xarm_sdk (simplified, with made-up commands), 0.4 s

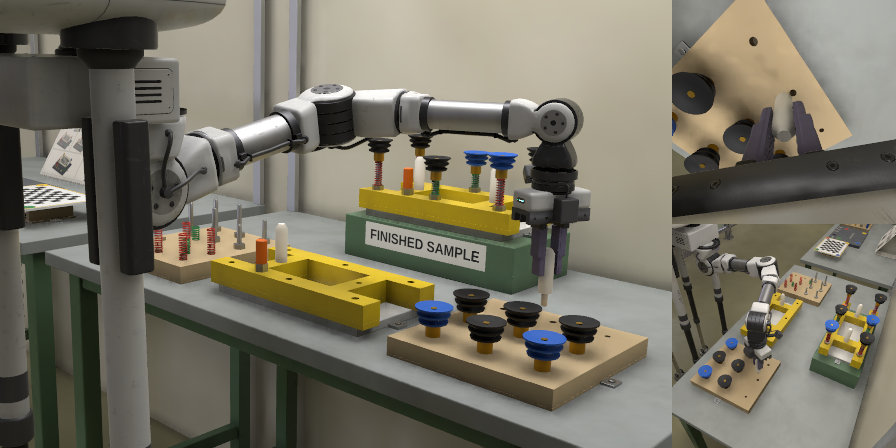R 738 -349 83, 0 0 -100, 92 -40 0, 21. Base. Camera -397 -976 407, 71 67 -21, 69 -72 2
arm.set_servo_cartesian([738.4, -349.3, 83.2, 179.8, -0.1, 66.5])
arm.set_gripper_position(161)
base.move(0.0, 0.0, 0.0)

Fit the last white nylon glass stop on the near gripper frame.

arm.set_servo_cartesian([701.1, -263.5, 96.9, 180.0, -0.1, 66.6])
arm.set_gripper_position(0)
base.move(0.1, 0.0, 0.0)
